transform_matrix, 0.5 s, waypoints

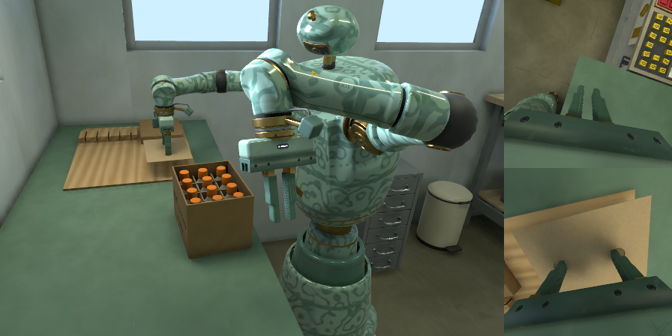R 515 -347 85, 0 0 -100, 5 100 0, 81. L 457 486 294, -1 35 -94, 100 0 -1, 16. Base. Camera 697 951 617, -33 -84 -43, -94 35 4
right matrix: -0.999 0.049 0.001 0.515 0.049 0.999 0.002 -0.347 -0.001 0.002 -1.000 0.085; gripper: 0.081
left matrix: 0.005 1.000 -0.011 0.457 0.937 -0.001 0.350 0.486 0.350 -0.012 -0.937 0.294; gripper: 0.016
base: 0.000 0.000 0.000

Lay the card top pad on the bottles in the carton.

right matrix: -0.999 0.049 -0.003 0.493 0.049 0.999 0.002 -0.174 0.003 0.002 -1.000 0.178; gripper: 0.079
left matrix: 0.005 1.000 -0.011 0.457 0.937 -0.001 0.349 0.487 0.349 -0.012 -0.937 0.294
